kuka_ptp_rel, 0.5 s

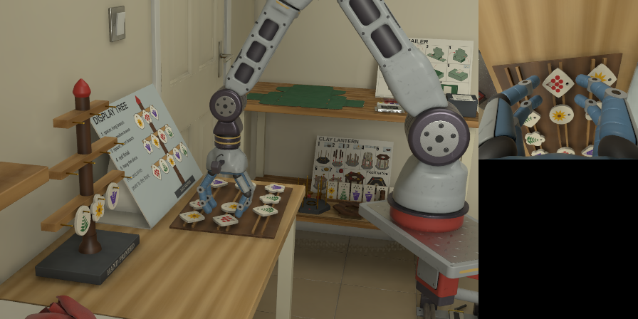R joints 30 29 123 0 27 6, 688 -227 50, 1 -1 -100, 81 -58 1, 55, tips 19 -36 146, 18 36 147, -18 35 147, -18 -36 147. Torso joints 385. Base. Camera 1152 1109 614, -33 -89 -30, -94 34 2

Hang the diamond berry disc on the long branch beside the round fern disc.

PTP_REL {A1 0.16, A2 3.01, A3 0.32, A4 0.00, A5 -3.33, A6 -0.16}
GRIP(38.4)
SET_thumb({thumb_x 0.4, thumb_y 9.6, thumb_z -0.3})
SET_index({index_x 0.0, index_y -7.5, index_z -0.3})
SET_middle({middle_x 0.0, middle_y -7.7, middle_z -0.7})
SET_ring({ring_x 0.0, ring_y 8.9, ring_z -0.3})
